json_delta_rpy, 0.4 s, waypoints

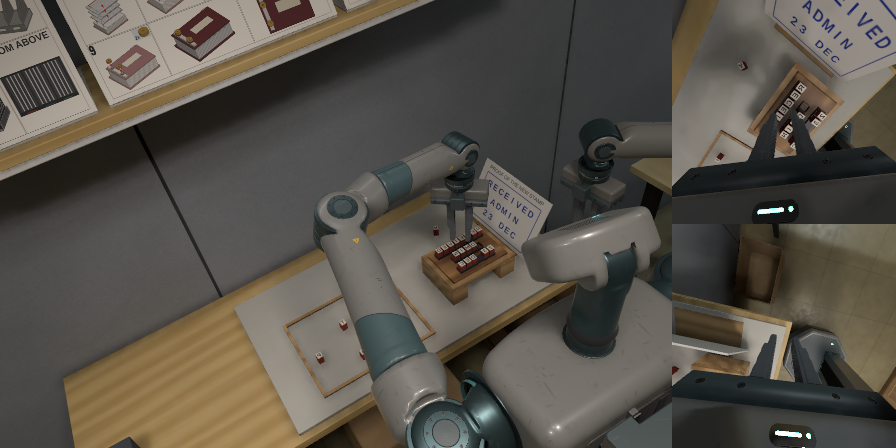R 396 -389 959, -1 0 -100, -100 -10 1, 28. L 563 -157 950, -1 1 -100, -70 -72 0, 25. Base. Camera -229 418 1968, 69 -23 -69, -46 -87 -17

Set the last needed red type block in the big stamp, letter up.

{"right": {"position": {"x": -0.2, "y": -0.1, "z": 0.0}}, "left": {"position": {"x": 70.2, "y": -4.9, "z": -18.9}, "rotation": {"roll": -0.2, "pitch": -0.4, "yaw": 55.0}}, "base": {"forward": 0.0, "left": -0.1, "turn_left": 0.0}}
